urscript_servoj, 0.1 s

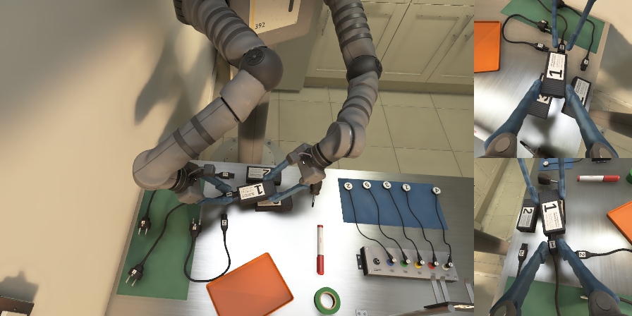R joints 94 -10 114 95 -30 -134 70, 510 -346 61, 15 64 -76, 97 -25 -1, 19. L joints 62 -5 -57 61 -130 93 -78, 550 -218 71, -15 -61 -78, -97 22 1, 49. Camera 854 -462 814, -50 22 -84, 41 91 0
servoj([1.6467, -0.1788, 1.9843, 1.6577, -0.5154, -2.3332, 1.2209]) # right
rq_move(215) # right
servoj([1.0853, -0.0927, -0.9939, 1.0604, -2.2739, 1.6247, -1.3558]) # left
rq_move(155) # left

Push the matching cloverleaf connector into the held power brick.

servoj([1.6504, -0.1913, 1.9864, 1.6649, -0.5151, -2.3299, 1.2234]) # right
rq_move(252) # right
servoj([1.0838, -0.0916, -0.9920, 1.0620, -2.2724, 1.6232, -1.3561]) # left
rq_move(175) # left
